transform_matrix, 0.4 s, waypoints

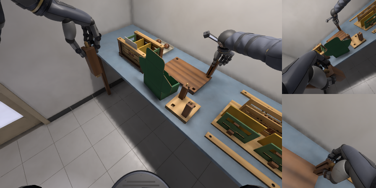R 731 -443 139, 2 1 -100, 65 -76 1, 25, tips 15 27 124, 21 67 125, 4 67 125, -12 61 122, -28 63 109. L 471 160 392, 0 0 -100, -66 75 0, 25, tips 16 -26 124, 20 -66 126, 5 -65 126, -12 -59 122, -28 -61 109. Base. Head 0 52. Camera 126 0 609, 62 0 -78, 0 -100 0
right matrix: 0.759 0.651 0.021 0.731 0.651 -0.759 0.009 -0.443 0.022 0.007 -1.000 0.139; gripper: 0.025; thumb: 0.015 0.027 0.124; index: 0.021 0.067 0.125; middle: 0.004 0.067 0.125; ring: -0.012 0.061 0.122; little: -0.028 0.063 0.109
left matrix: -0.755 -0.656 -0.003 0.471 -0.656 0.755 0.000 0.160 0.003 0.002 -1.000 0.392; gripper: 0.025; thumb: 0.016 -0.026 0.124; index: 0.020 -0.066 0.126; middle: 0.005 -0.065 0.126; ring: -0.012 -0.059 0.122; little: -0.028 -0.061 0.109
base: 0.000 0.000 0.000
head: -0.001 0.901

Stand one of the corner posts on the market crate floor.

right matrix: 0.759 0.651 0.021 0.731 0.651 -0.759 0.009 -0.443 0.022 0.007 -1.000 0.129; gripper: 0.009; thumb: 0.016 0.043 0.119; index: 0.021 0.057 0.122; middle: 0.004 0.063 0.123
left matrix: -0.755 -0.656 -0.003 0.470 -0.656 0.755 -0.001 0.160 0.002 0.001 -1.000 0.391; gripper: 0.011; thumb: 0.017 -0.042 0.120; index: 0.020 -0.055 0.123; middle: 0.005 -0.057 0.122
head: 0.001 0.901
